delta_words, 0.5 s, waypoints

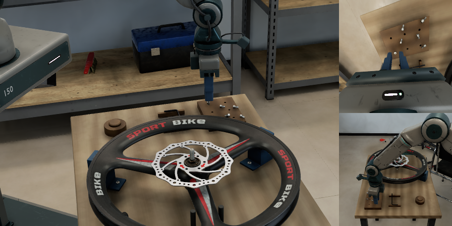R 70 695 1290, 0 100 0, 0 0 -100, 20. Camera 745, -2 50 86, 100 5 0

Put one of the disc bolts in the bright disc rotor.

R right 1 down 19 away 1 tipaway 0 close 3
